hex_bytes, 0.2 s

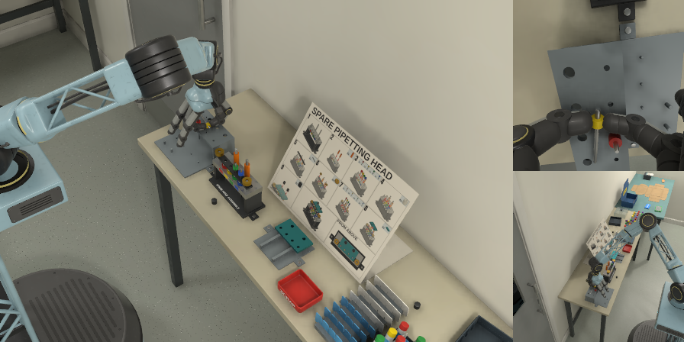R -147 1436 1557, 0 100 1, -91 0 -42, 10, tips 0 -19 157, 30 102 173, 0 14 159, -30 108 170. Base. Camera 1509, 0 72 69, 100 0 0

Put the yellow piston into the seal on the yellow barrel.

7FF800764800800800FFF8008407D98007E380D8007977BF8007C282F800800800
